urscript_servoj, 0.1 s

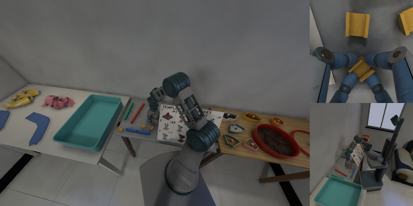R joints 51 -74 44 108 -2 30 13, 502 22 760, -3 2 -100, 98 19 -3, 25, tips 0 -22 156, 22 0 156, 0 22 156, -22 0 156. Torso joints 580. Base. Head -15 48. Camera 16 143 1551, 65 -17 -74, -26 -97 0
servoj([0.8872, -1.2832, 0.7638, 1.8833, -0.0314, 0.5161, 0.2252])
rq_move(216)
set_thumb([0.000, -0.022, 0.156])
set_index([0.022, 0.000, 0.156])
set_middle([0.000, 0.022, 0.156])
set_ring([-0.022, 0.000, 0.156])
set_torso([0.580])
set_base([0.000, 0.000, 0.0000])
set_head([-0.2631, 0.8365])

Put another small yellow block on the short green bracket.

servoj([0.8875, -1.2836, 0.7578, 1.8850, -0.0315, 0.5203, 0.2254])
rq_move(240)
set_thumb([0.000, -0.012, 0.152])
set_index([0.006, 0.000, 0.149])
set_middle([0.000, 0.006, 0.149])
set_ring([-0.006, 0.000, 0.149])
set_base([0.000, 0.000, 0.0003])
